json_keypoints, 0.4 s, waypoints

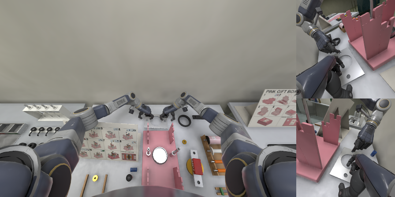R 455 -151 783, -41 2 -91, 6 100 0, 38, tips 16 11 114, 15 83 115, 6 44 75, -10 40 67, -22 39 60. L 468 17 782, -23 1 -97, 6 100 0, 38, tips 15 -11 114, 15 -83 115, 6 -44 74, -10 -40 66, -21 -39 60. Base. Head 0 52. Camera 109 -1 1513, 61 0 -79, 0 -100 0
{"right": {"points": [503.9, -154.2, 892.9, 453.3, -180.1, 783.4, 456.6, -122.6, 783.4], "thumb": [15.7, 10.8, 113.9], "index": [15.3, 83.2, 115.1], "middle": [6.0, 43.7, 74.5], "ring": [-9.8, 40.3, 66.5], "little": [-21.7, 39.1, 59.9]}, "left": {"points": [495.3, 15.8, 899.3, 469.6, 45.8, 782.4, 466.4, -11.6, 782.5], "thumb": [15.1, -10.8, 113.6], "index": [14.9, -83.2, 115.0], "middle": [6.2, -43.5, 74.4], "ring": [-10.0, -40.3, 66.3], "little": [-20.8, -39.3, 59.8]}, "base": [0.0, 0.0, 0.000], "head": [0.000, 0.908]}

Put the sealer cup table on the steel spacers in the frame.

{"right": {"points": [510.8, -138.3, 854.8, 460.3, -164.8, 745.3, 463.2, -106.8, 745.3], "thumb": [15.6, 10.6, 113.8], "index": [15.3, 83.7, 114.3], "middle": [6.0, 43.0, 74.0], "ring": [-10.1, 40.3, 66.9], "little": [-21.5, 39.1, 60.1]}, "left": {"points": [494.9, 3.7, 862.3, 469.9, 33.9, 745.2, 467.1, -24.2, 745.3], "thumb": [15.1, -10.6, 113.6], "index": [14.8, -83.3, 115.0], "middle": [6.2, -44.2, 74.5], "ring": [-10.1, -41.0, 66.3], "little": [-21.0, -39.0, 59.7]}, "head": [-0.003, 0.906]}
